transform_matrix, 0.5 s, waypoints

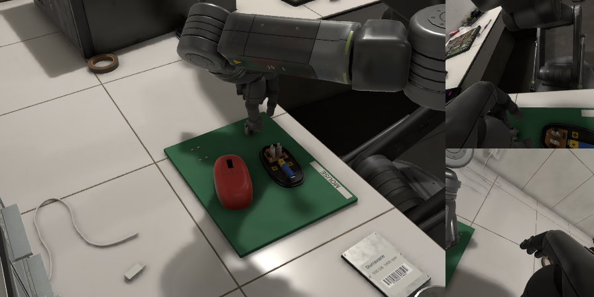R 436 20 1000, 0 0 -100, 100 0 0, 96, tips 15 -12 123, 21 106 124, 4 106 125, -13 107 122, -28 104 102. L 438 187 838, -9 9 -99, 72 69 0, 17, tips 15 -25 124, 15 -69 126, 6 -44 72, -10 -41 64, -22 -40 58. Camera 681 812 1339, -19 -74 -65, -96 29 -4
right matrix: 0.000 1.000 -0.003 0.436 1.000 0.000 -0.002 0.020 -0.002 -0.003 -1.000 1.000; gripper: 0.096; thumb: 0.015 -0.012 0.123; index: 0.021 0.106 0.124; middle: 0.004 0.106 0.125; ring: -0.013 0.107 0.122; little: -0.028 0.104 0.102
left matrix: -0.687 0.722 -0.085 0.438 0.717 0.692 0.086 0.187 0.121 -0.002 -0.993 0.838; gripper: 0.017; thumb: 0.015 -0.025 0.124; index: 0.015 -0.069 0.126; middle: 0.006 -0.044 0.072; ring: -0.010 -0.041 0.064; little: -0.022 -0.040 0.058

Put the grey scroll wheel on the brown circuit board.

right matrix: 0.000 1.000 -0.003 0.436 1.000 0.000 -0.003 0.020 -0.003 -0.003 -1.000 1.000
left matrix: -0.954 0.201 -0.221 0.445 0.197 0.980 0.041 0.158 0.225 -0.004 -0.974 0.838; middle: 0.006 -0.044 0.073; ring: -0.010 -0.041 0.066; little: -0.021 -0.040 0.059
